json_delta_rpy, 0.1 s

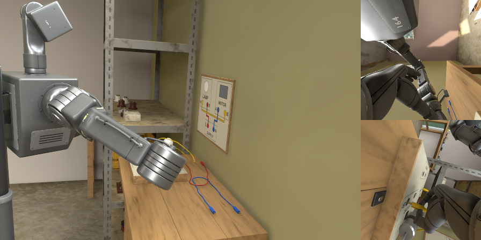R 480 -166 67, 88 0 -48, 0 100 0, 0, tips 14 30 90, 16 48 91, 6 38 53, -8 36 47, -18 35 43. L 301 -94 164, 34 -78 -52, 69 59 -42, 81, tips 13 10 103, 18 -89 104, 3 -90 105, -11 -90 102, -24 -88 86. Base. Camera -268 -942 492, 71 67 -21, 69 -72 7

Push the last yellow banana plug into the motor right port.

{"right": {"position": {"x": 0.1, "y": -0.2, "z": -2.3}}}
